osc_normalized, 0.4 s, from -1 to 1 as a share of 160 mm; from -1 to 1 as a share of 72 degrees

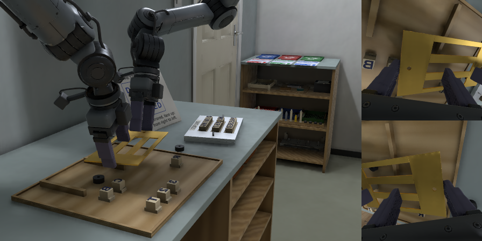R 310 -19 84, -7 34 -94, 16 -92 -35, 76. L 280 141 85, 7 -34 -94, 18 -92 35, 77. Base. Camera -191 811 382, 41 -87 -28, -91 -42 -1

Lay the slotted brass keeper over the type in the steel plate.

[0.000, 0.000, 0.000, 0.000, 0.000, 0.000, -0.57, 0.000, 0.000, 0.000, 0.000, 0.000, 0.000, -0.58, -0.154, -0.642, 0.000]
